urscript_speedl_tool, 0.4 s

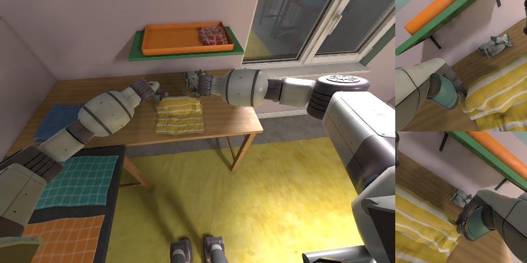R -1 615 705, -3 98 19, -10 -19 98, 0, tips 21 53 151, 30 70 154, 6 66 153. L -240 617 681, -2 98 20, 11 20 -97, 0, tips 20 -53 151, 29 -70 155, 7 -61 151. Base. Head -6 54. Camera 748, 0 81 58, 100 0 0

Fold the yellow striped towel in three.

speedl(in_tool([0.000, -0.083, -0.026, -0.18, -0.01, 0.00]), a=5) # right
rq_move(255) # right
set_thumb([0.000, 0.000, 0.000]) # right
set_index([0.000, 0.000, 0.000]) # right
set_middle([0.000, 0.000, 0.000]) # right
speedl(in_tool([-0.008, 0.081, -0.025, 0.18, 0.00, 0.01]), a=5) # left
rq_move(255) # left
set_thumb([0.000, 0.000, 0.000]) # left
set_index([0.000, 0.000, 0.000]) # left
set_middle([0.000, 0.000, 0.000]) # left
set_base([0.000, 0.000, 0.000])
set_head([0.00, 0.00])
